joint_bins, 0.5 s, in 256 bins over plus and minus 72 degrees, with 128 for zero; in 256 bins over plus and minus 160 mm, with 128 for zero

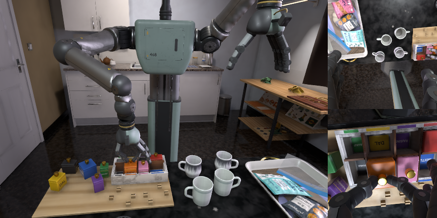R joints 81 27 -106 94 -68 -8 57, 498 -114 854, -1 4 -100, -16 99 4, 11, tips 0 -15 144, 23 78 145, 0 14 146, -23 78 145. L joints 144 28 -140 85 -78 46 -139, 567 292 1255, 0 0 -100, 0 -100 0, 126, tips 0 76 145, 23 -74 147, 0 -74 147, -23 -74 147. Torso joints 806. Base. Camera 1136 40 1322, -93 -3 -35, -4 100 2

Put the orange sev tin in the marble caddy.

126 127 127 126 130 127 127 0 128 128 128 128 127 128 128 128 128 128 128 128 128 128 128 128 128 128 128 255 128 128 128 128 128 128 128 128 128 128 128 128 128 128 128 128
